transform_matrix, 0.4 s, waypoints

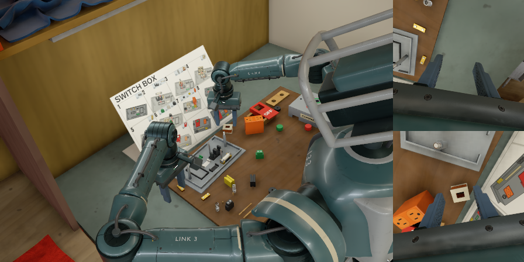R 605 -172 66, 0 0 -100, 82 57 0, 50. L 446 201 143, 0 0 -100, -18 98 0, 53. Base. Camera -182 577 957, 61 -47 -64, -68 -72 -12
right matrix: -0.568 0.823 -0.001 0.605 0.823 0.568 -0.005 -0.172 -0.004 -0.003 -1.000 0.066; gripper: 0.050
left matrix: -0.984 -0.176 0.004 0.446 -0.176 0.984 0.004 0.201 -0.005 0.003 -1.000 0.143; gripper: 0.053
base: 0.000 0.000 0.000

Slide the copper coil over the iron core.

right matrix: -0.566 0.824 0.001 0.606 0.824 0.566 -0.006 -0.173 -0.005 -0.003 -1.000 0.031; gripper: 0.047
left matrix: -0.984 -0.176 0.004 0.445 -0.176 0.984 0.004 0.201 -0.005 0.003 -1.000 0.143
